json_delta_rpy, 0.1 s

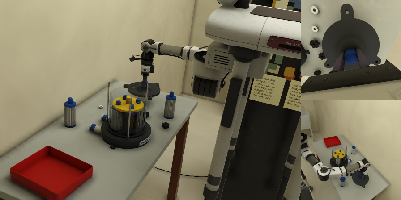R 671 -416 122, 1 -1 -100, 32 -95 1, 35. Base. Camera -6 1224 880, 32 -84 -43, -91 -40 9

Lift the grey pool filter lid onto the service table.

{"arm": {"position": {"x": 0.0, "y": -0.1, "z": -19.1}, "grip": 0.23}}
